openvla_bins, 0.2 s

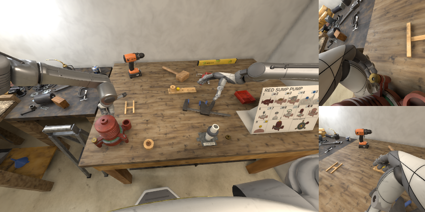R 257 -87 637, -59 65 48, -31 -73 61, 104, tips 8 -18 128, 25 121 130, 6 121 130, -12 122 126. L -304 67 730, 4 83 55, 74 35 -58, 21, tips 15 -31 134, 25 -69 135, 7 -67 134, -11 -47 60. Base. Camera 688, 0 -65 -76

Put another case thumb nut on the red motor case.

128 128 128 128 128 128 255 128 128 128 128 128 128 128 128 128 128 128 128 128 128 128 128 128 128 17 130 140 131 128 124 129 128 125 129 128 128 128 128 128 128
